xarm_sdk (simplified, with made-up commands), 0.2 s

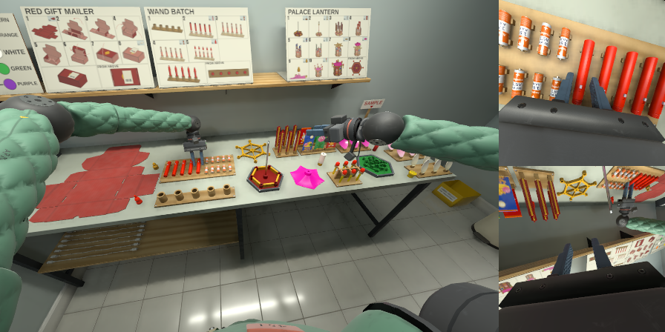R 649 -330 302, 78 46 -42, -51 86 0, 36. L 862 158 23, -42 -1 -91, -1 100 0, 32. Base. Camera 146 -16 614, 74 -11 -67, -15 -99 0
right.set_servo_cartesian([649.4, -330.1, 302.2, 179.6, 65.1, -149.9])
right.set_gripper_position(282)
left.set_servo_cartesian([861.6, 157.9, 23.4, -179.7, -24.9, -179.3])
left.set_gripper_position(247)
base.move(0.0, 0.0, 0.0)

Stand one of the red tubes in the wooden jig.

right.set_servo_cartesian([649.4, -330.0, 302.3, 179.6, 65.1, -149.9])
left.set_servo_cartesian([861.7, 157.6, 23.4, -179.7, -24.8, -179.4])
left.set_gripper_position(0)
